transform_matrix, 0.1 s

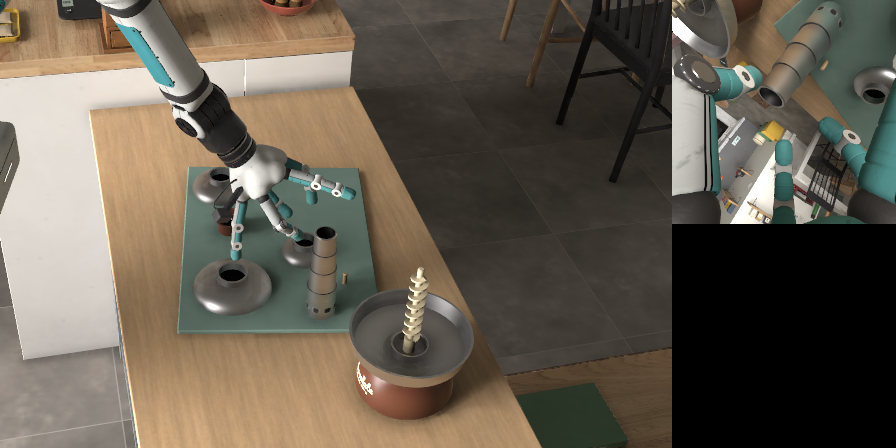R 603 203 1001, 61 -2 -79, 3 100 -1, 67, tips 0 -42 146, 113 -36 129, 25 33 147, -24 33 147, -113 -37 129. Base. Camera 564 -1076 2039, 6 77 -63, 100 -3 6
matrix: -0.791 0.026 0.611 0.603 0.016 1.000 -0.021 0.203 -0.611 -0.007 -0.791 1.001; gripper: 0.067; thumb: 0.000 -0.042 0.146; index: 0.113 -0.036 0.129; middle: 0.025 0.033 0.147; ring: -0.024 0.033 0.147; little: -0.113 -0.037 0.129
base: 0.000 0.000 0.000

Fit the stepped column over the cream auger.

matrix: -0.792 0.026 0.610 0.607 0.018 1.000 -0.019 0.203 -0.610 -0.004 -0.792 0.994; index: 0.112 -0.037 0.129; middle: 0.024 0.034 0.146; ring: -0.024 0.033 0.146
